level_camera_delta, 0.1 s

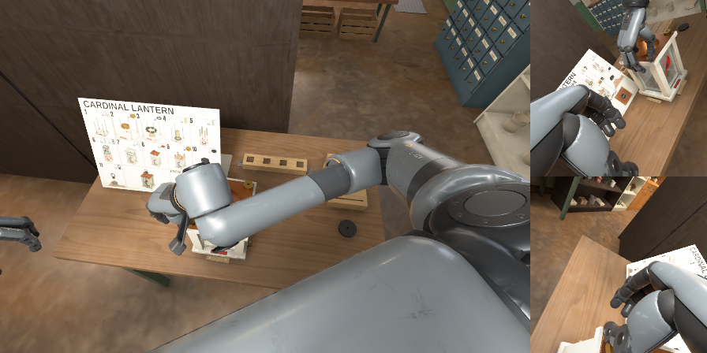R -198 520 217, -1 100 1, -92 -1 39, 22, tips 22 33 119, 26 73 126, 6 70 124, -13 40 66. L -433 428 111, 0 100 -1, -60 0 -80, 45, tips 17 -16 123, 26 -77 125, 6 -77 125, -13 -40 66. Base. Head -23 57. Camera 1595, 0 84 54, 100 0 0

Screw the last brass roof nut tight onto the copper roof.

R506498503500500499523t489475504i500499499m500500500r500500501 L502499502500500500500t500500500i501500500m500500500r500500500 B500500500
